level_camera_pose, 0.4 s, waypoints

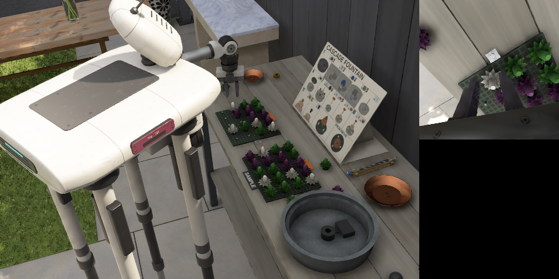R -13 1060 1714, 1 100 0, 100 -1 -7, 30. Base. Camera 1959, -6 60 80, 99 10 0
R497765679501600500600499493030 B500500500

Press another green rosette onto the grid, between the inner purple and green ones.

R491766713501600500598499481030
